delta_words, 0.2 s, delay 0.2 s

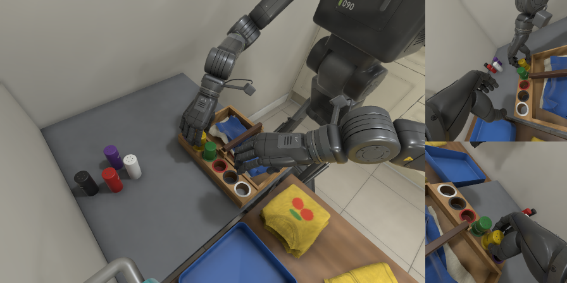R 9 522 429, 0 100 0, -49 0 -87, 29, tips 16 27 124, 21 71 125, 4 72 126, -12 66 121, -28 69 109. L 136 415 269, -17 98 4, 95 17 -25, 55, tips 15 -12 124, 21 -82 125, 4 -82 125, -13 -83 122, -27 -85 109. Base. Camera 608, 6 78 62, 100 -8 0

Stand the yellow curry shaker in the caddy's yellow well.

R down 5 tipaway 0 close 15t501511497i500492498m500496499r500500500l500500500 L right 0 open 1t499500500i500500500m500500500r500500500l500500500 B500500500
